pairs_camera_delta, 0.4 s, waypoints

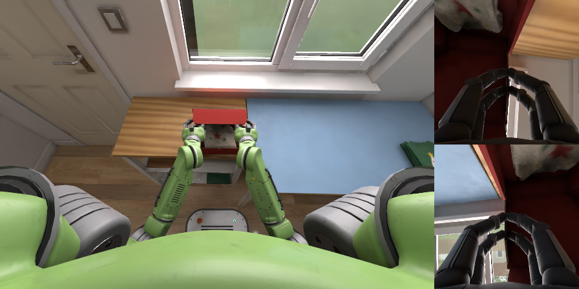R 121 -93 730, 6 -55 83, -99 -12 -1, 0, tips 18 -6 146, 18 7 146, -18 6 146, -18 -9 146. L -98 -96 732, -3 -55 83, -100 9 2, 0, tips 19 7 146, 18 -6 146, -18 -5 145, -18 9 146. Base. Head 0 62. Camera 778, 0 -47 -88

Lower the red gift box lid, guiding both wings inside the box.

R: position x=+0 y=+6 z=+4 rotation rx=+1.6 ry=-0.1 rz=-0.1 thumb thumb_x=+0 thumb_y=+2 thumb_z=-1 index index_x=+0 index_y=-3 index_z=-1 middle middle_x=+0 middle_y=-9 middle_z=-4 ring ring_x=+0 ring_y=+11 ring_z=-5 | L: position x=+0 y=+5 z=+4 rotation rx=+1.8 ry=+0.2 rz=+0.3 thumb thumb_x=+0 thumb_y=-3 thumb_z=-1 index index_x=+0 index_y=+5 index_z=-2 middle middle_x=+0 middle_y=+9 middle_z=-4 ring ring_x=+0 ring_y=-12 ring_z=-6 | base forward=+0 left=+0 turn_left=+0.0
